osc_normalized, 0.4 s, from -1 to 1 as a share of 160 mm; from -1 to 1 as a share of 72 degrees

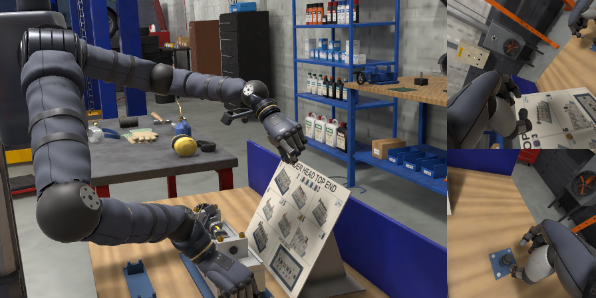R 380 -324 871, 13 12 -98, 69 -72 0, 25, tips 15 19 124, 15 75 125, 6 43 74, -10 40 66, -22 39 60. L 611 -114 1094, 33 -21 -92, 12 98 -18, 11, tips 17 -28 106, 17 -66 108, 6 -43 74, -9 -40 65, -21 -39 60. Base. Camera 53 -1274 1452, 30 92 -23, 95 -32 -5

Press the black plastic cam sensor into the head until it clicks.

[0.003, 0.003, -0.034, 0.000, 0.000, 0.000, 0.48, 0.000, 0.000, 0.000, 0.000, 0.000, 0.000, 0.000, 0.000, 0.000, 0.000, 0.000, 0.000, 0.000, 0.000, 0.000, 0.000, 0.000, 0.000, 0.000, 0.000, 0.000, 0.75, 0.000, 0.000, 0.000, 0.000, 0.000, 0.000, 0.000, 0.000, 0.000, 0.000, 0.000, 0.000, 0.000, 0.000, 0.000, 0.000, 0.000, 0.000]
